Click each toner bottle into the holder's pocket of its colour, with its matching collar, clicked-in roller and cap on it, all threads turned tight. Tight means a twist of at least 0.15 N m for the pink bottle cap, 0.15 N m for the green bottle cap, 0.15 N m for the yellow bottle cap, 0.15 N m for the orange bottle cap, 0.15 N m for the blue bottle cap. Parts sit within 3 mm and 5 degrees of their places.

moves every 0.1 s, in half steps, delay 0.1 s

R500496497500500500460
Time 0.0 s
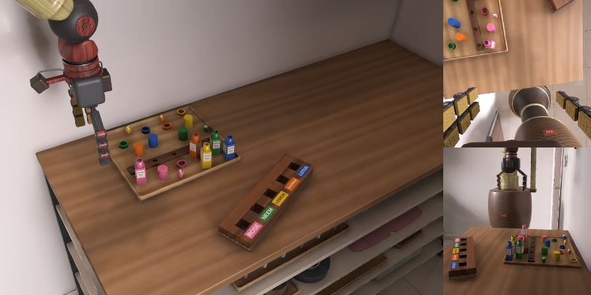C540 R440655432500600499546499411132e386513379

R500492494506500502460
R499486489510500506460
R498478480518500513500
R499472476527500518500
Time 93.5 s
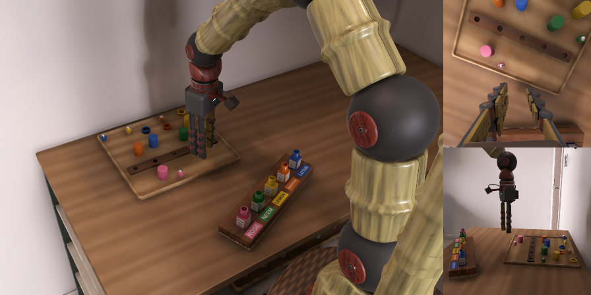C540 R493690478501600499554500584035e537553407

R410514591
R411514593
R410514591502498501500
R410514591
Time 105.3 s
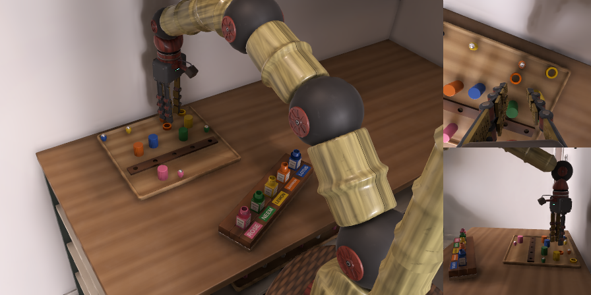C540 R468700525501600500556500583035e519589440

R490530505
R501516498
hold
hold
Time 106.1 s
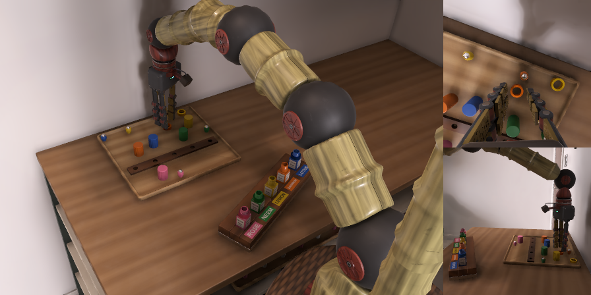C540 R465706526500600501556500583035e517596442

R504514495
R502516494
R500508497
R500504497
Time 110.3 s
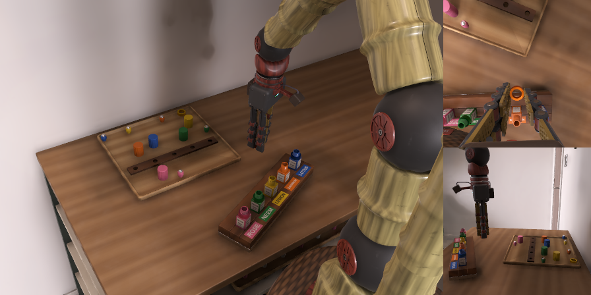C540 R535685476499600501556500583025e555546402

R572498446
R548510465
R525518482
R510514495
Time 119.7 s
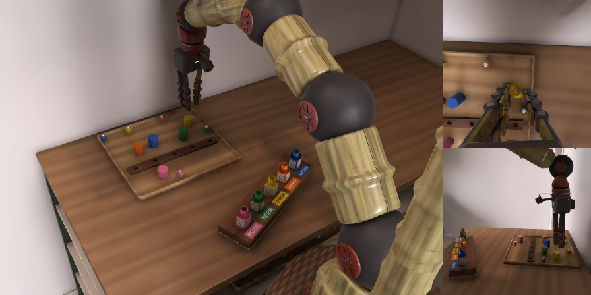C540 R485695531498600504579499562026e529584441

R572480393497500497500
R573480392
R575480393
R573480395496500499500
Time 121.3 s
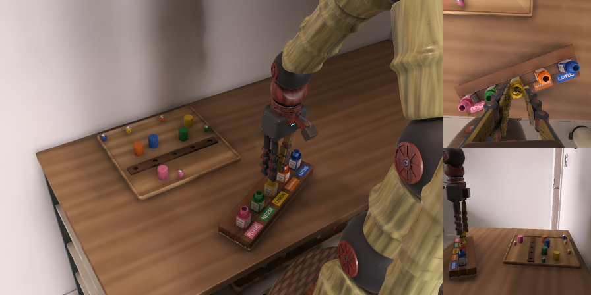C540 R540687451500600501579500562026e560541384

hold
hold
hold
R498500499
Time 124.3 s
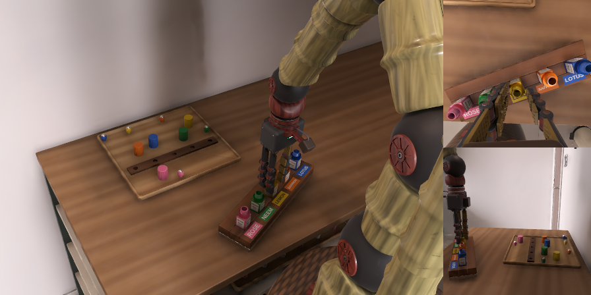C540 R540693452500600500579500562036e559543387

R464468558500490500500
R446490585500490500500
R438504602500490500500
R436514606500488500500
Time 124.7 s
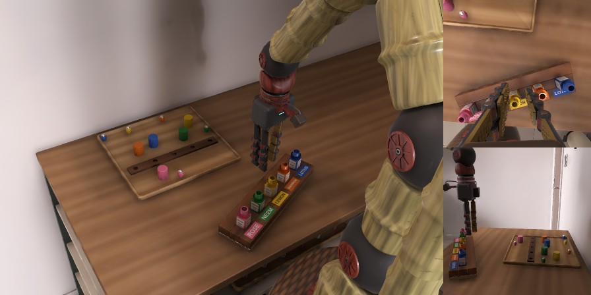C540 R533685463500600500575499566027e556543392

R436518603502488501500
R438520602503488503500
R438518602503488503500
R438520602502488501500
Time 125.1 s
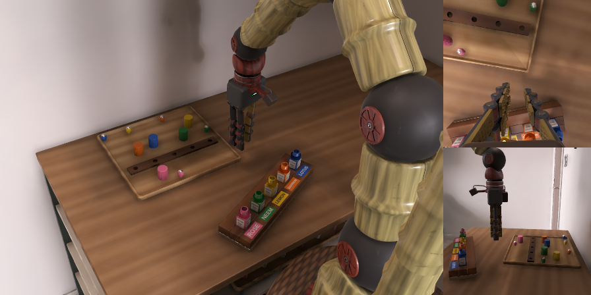C540 R517690489501600499568500573027e545556415

R436520603502488501500
R438520602503490503500
R440520596503490503500
R450522581503488503500
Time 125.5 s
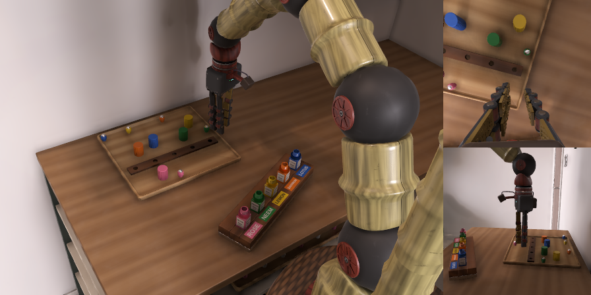C540 R504695511500600499562501578027e537571432

R461526561502488501500
R479528534
R492526512504498501500
R500512500
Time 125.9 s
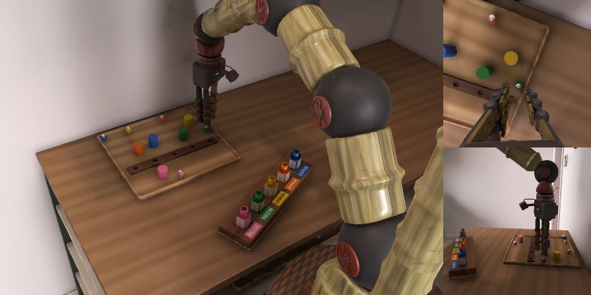C540 R496702523500600498557501582027e533581439

hold
hold
hold
hold
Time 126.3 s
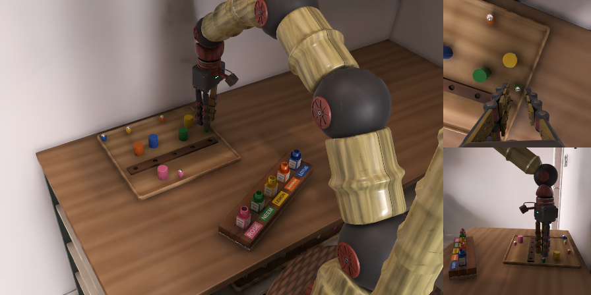C540 R496703523500600500557500582027e533581439

hold
R500508497
R498520499
R500526497
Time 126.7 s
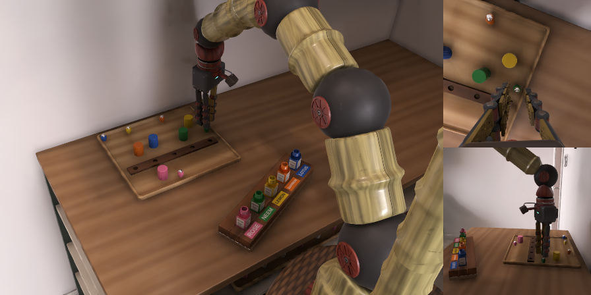C540 R496704523500600500557500582027e533581439

R501520498
R501512496
R500504497
hold
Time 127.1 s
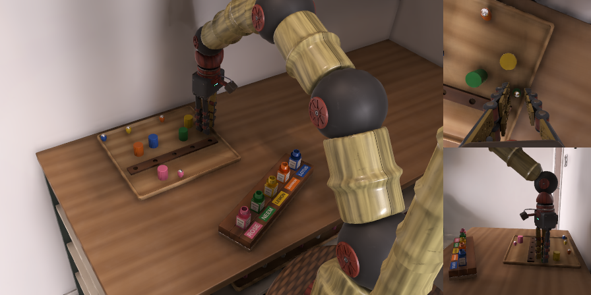C540 R496709523500600500557500582027e532584441

hold
R501496498500500500482
hold
hold
hold
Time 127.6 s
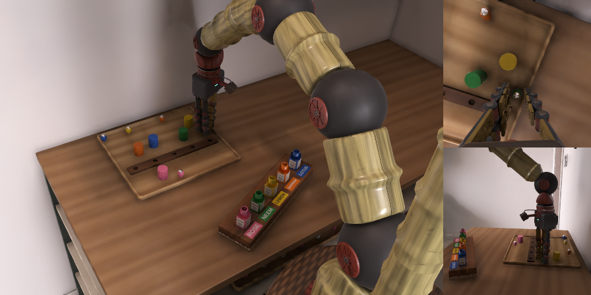C540 R496709524500600500557500582027e532584441

hold
hold
hold
hold
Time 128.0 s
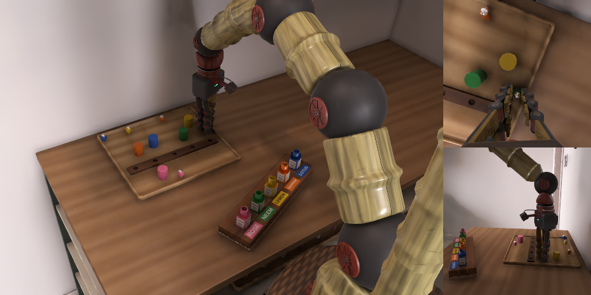C540 R496709523500600500557500582015e532584441

hold
hold
hold
hold
R500464497
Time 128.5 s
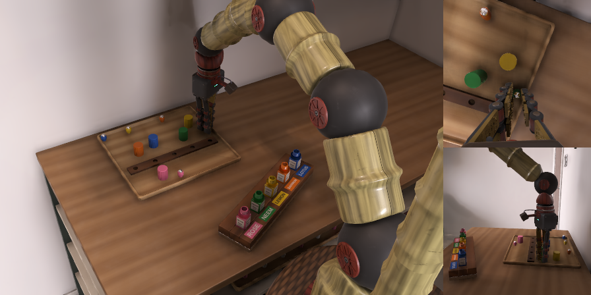C540 R496709523500600500557500582014e532584441

R502434494
R507422480
R516436456
R529454428
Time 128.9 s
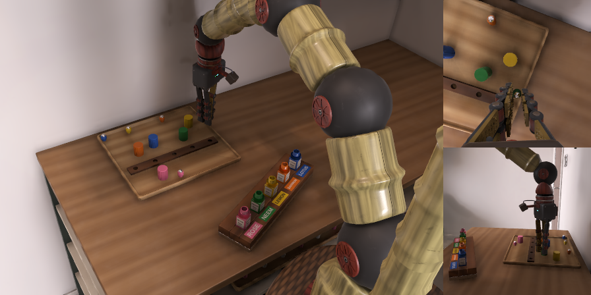C540 R497699522500600500557500582014e534578437

R539468405
R545474391
R545474388
R546476387
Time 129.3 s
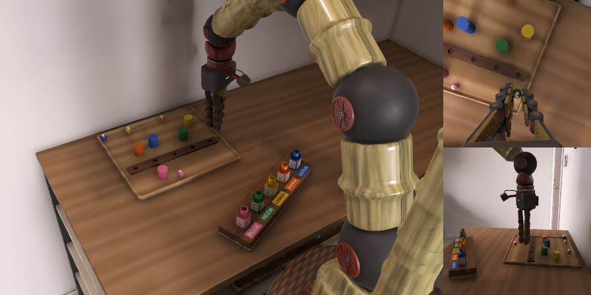C540 R504692504499600501557500582014e540563423

R546476387
R545474388
R545474388
R545476388
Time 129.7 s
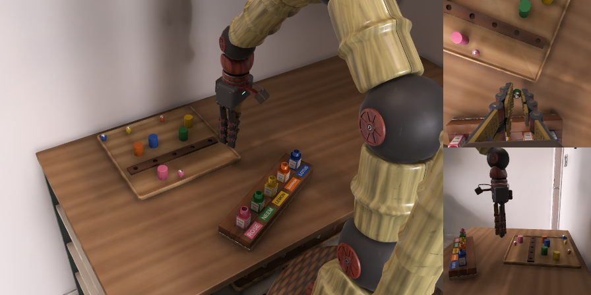C540 R514687480499600501557500582014e547550405

R545476388
R543482390
R542486394
R538494409
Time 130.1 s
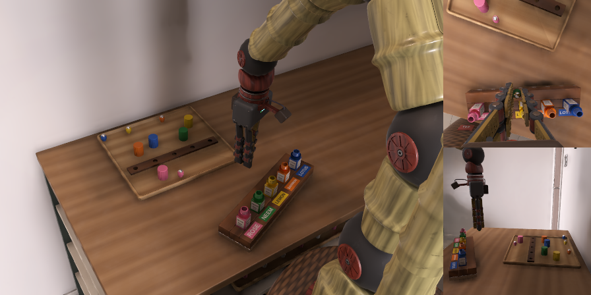C540 R525683453499600501557500582014e557540381

R529502428
R519512453
R509518477
R504512493
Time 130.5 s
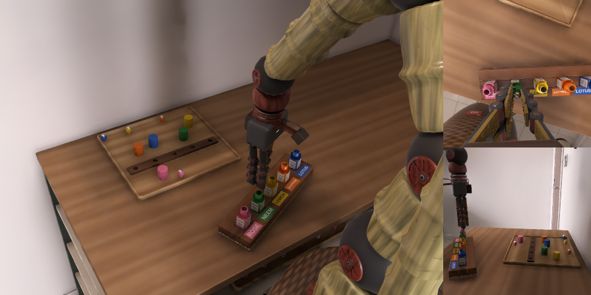C540 R530684440500600501557500582014e560539375

hold
hold
hold
R503500497
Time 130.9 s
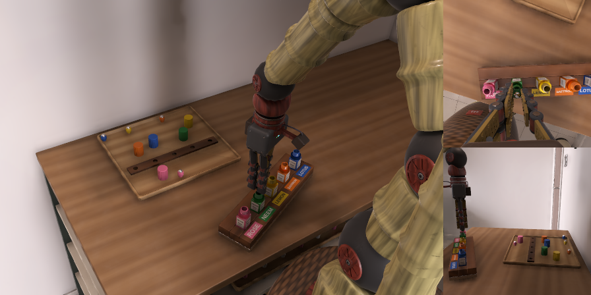C540 R530686440500600500557500582014e560539375

R503504497
R503508497
R503510497
R501510498
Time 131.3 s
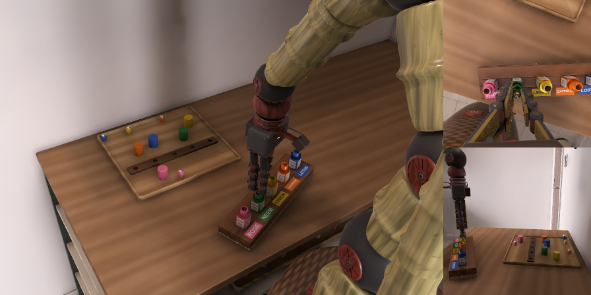C540 R530687439500600500557500582014e559539376

R503508500
R501508498
R503510497
R504510495500500500492
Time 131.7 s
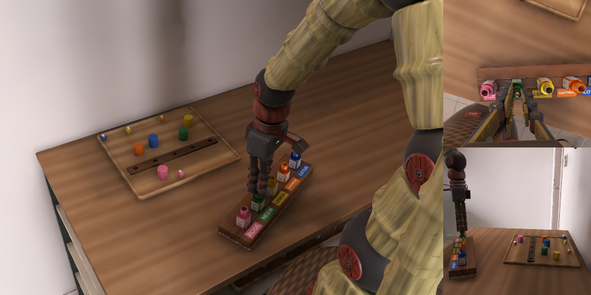C540 R530689439500600500557500582014e559540378

R504510495
R504516495
R504520495
R505524494
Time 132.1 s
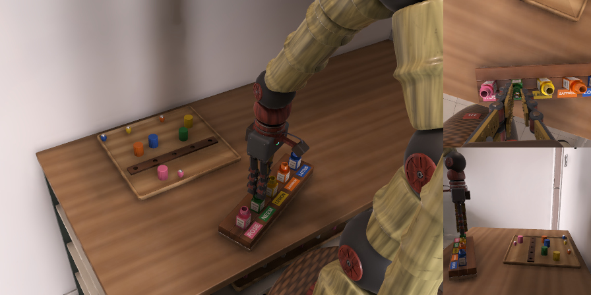C540 R530690439499600501557500582014e558540378

R501496498
hold
hold
hold
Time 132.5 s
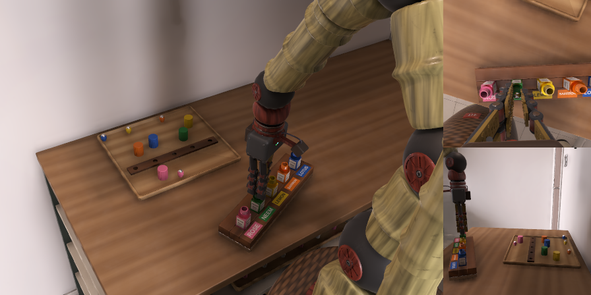C540 R530690439500600500557500582013e558540378

hold
hold
R503492497
R503490497
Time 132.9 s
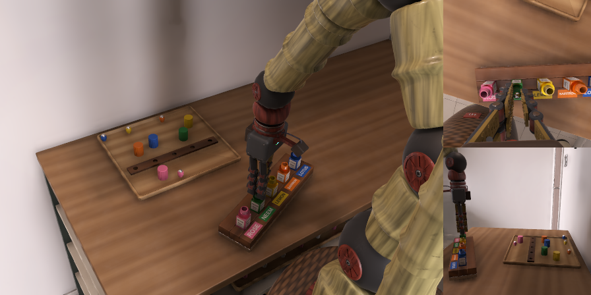C540 R530690439500600500557500582013e558540378

hold
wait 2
R503492497
R503496497498500499511
hold
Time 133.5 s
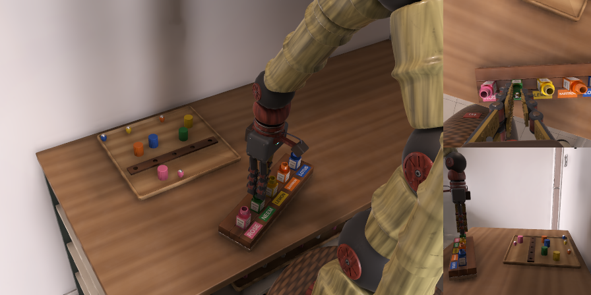C540 R530690439500600501557500582013e558540378

hold
hold
hold
hold
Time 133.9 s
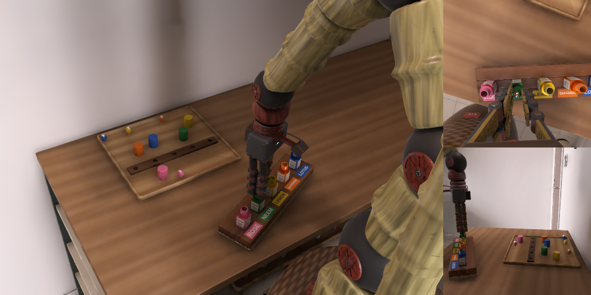C540 R530690439500600500557500582019e558540378

hold
hold
hold
hold
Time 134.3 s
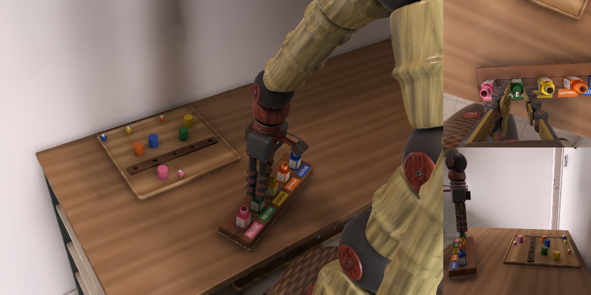C540 R530690439500600500557500582025e558540378

hold
hold
hold
R503498500
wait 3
R496468502502498501500
R487442510502496501503
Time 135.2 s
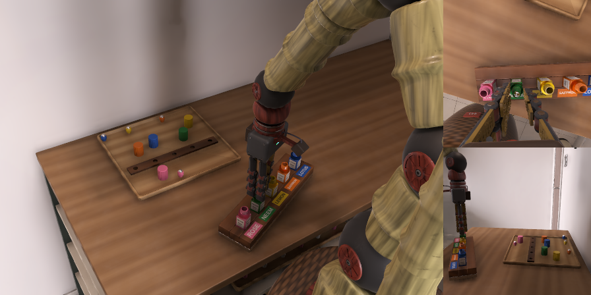C540 R531690439500600500557500582025e558540378

R460448526500492500500
R430476546498488499500
R407506563498486499500
R398524571499486502500
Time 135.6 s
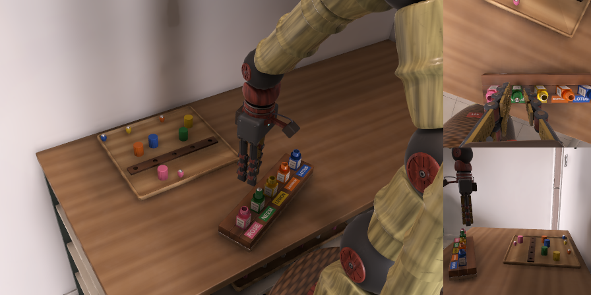C540 R519681447501600500551500586027e553541383

R398534568500486503500
R400540565503486503500
R402544564503486503500
R405544563502488504500
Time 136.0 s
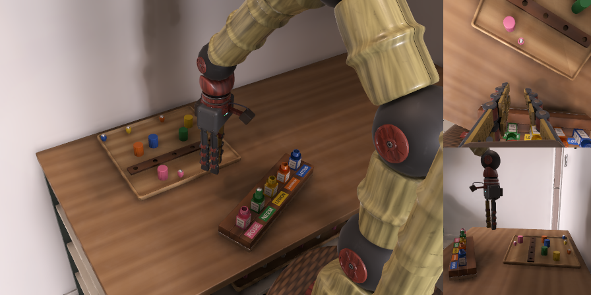C540 R497690462501600500542500591028e538551400

R419544555500488503500
R438542542502486501500
R464536524
R487528510
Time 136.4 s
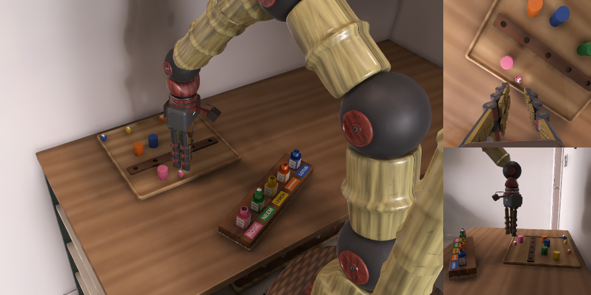C540 R482699472501600499534501594028e529559409

R500516500
hold
hold
hold
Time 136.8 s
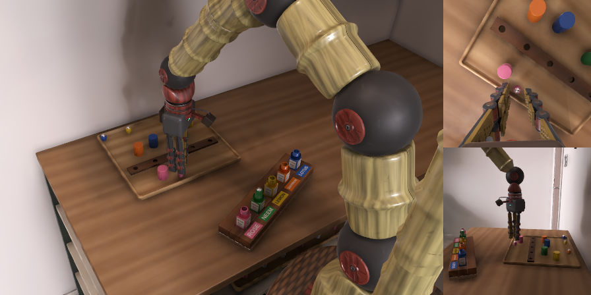C540 R480703473500600500533500594028e527562412

R501508498
R501518498
R504524498
R503520500
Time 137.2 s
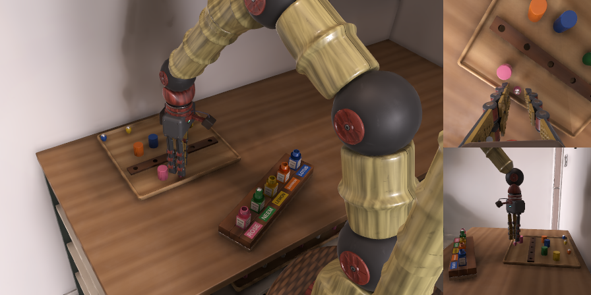C540 R480706473500600500533500594028e526564413

R503514497
R501506498
hold
hold
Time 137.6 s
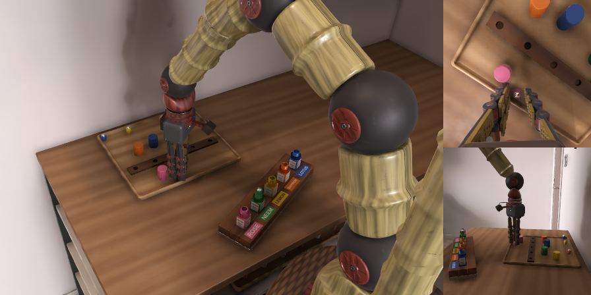C540 R480709473500600500533500594028e525565414

R501496498502498501481
hold
R501496498500500500500
hold
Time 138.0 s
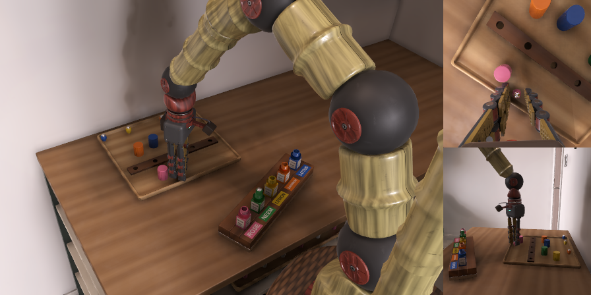C540 R480709473500600501532499595028e525565414

hold
hold
hold
hold
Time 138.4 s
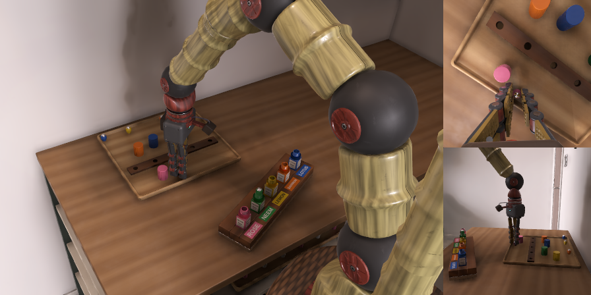C540 R480709473500600500532500595015e525565414

hold
hold
R501464498
R504432495
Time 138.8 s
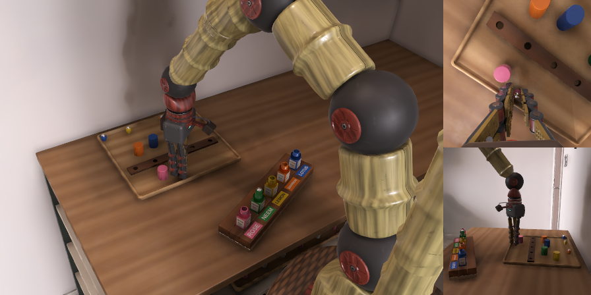C540 R480707473500600500532500595014e526564413

R515418482
R532430462
R552442439
R569452422
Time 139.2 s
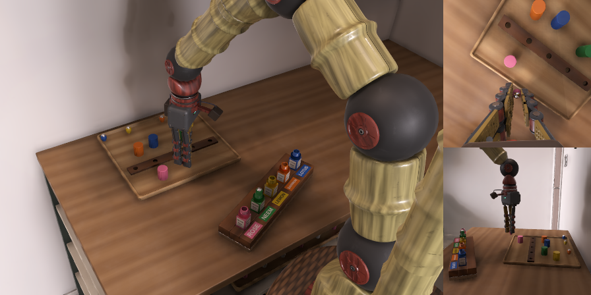C540 R485693468499600501532499595014e531556406

R578458411
R579460410
R579460410
R579460412
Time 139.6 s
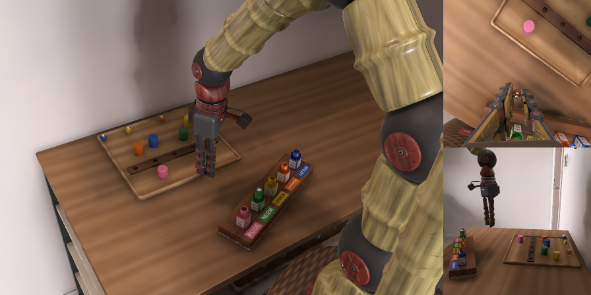C540 R501685449499600502532499595014e545544389

R578466414
R574478416
R561500431
R544520451
